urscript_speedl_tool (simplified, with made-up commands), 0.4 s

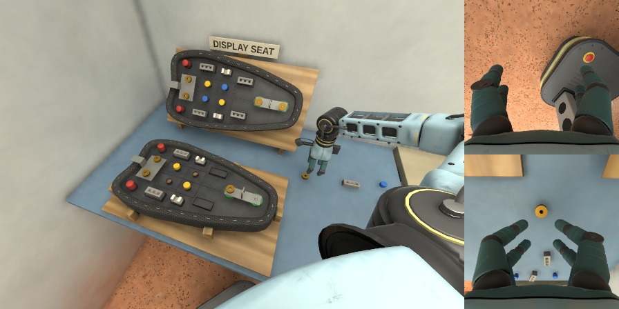R 317 585 431, 8 100 -3, 32 0 95, 39, tips 19 -28 131, 19 27 131, -19 27 131, -19 -27 131. L -286 966 -219, 0 100 0, 54 0 84, 112, tips 19 66 131, 19 -66 131, -19 -66 131, -19 66 131. Base. Head -29 50. Camera 1451, 0 77 64, 100 0 0

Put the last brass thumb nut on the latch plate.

right: speedl(in_tool([-0.004, -0.011, -0.001, 0.05, 0.07, 0.79]), a=5)
right: rq_move(165)
right: set_thumb([0.000, 0.000, 0.000])
right: set_index([0.000, 0.000, 0.000])
right: set_middle([0.000, 0.000, 0.000])
right: set_ring([0.000, 0.000, 0.000])
left: speedl(in_tool([0.000, 0.000, 0.000, 0.00, 0.00, 0.00]), a=5)
left: rq_move(0)
left: set_thumb([0.000, 0.000, 0.000])
left: set_index([0.000, 0.000, 0.000])
left: set_middle([0.000, 0.000, 0.000])
left: set_ring([0.000, 0.000, 0.000])
set_base([0.000, 0.000, 0.000])
set_head([0.00, 0.00])
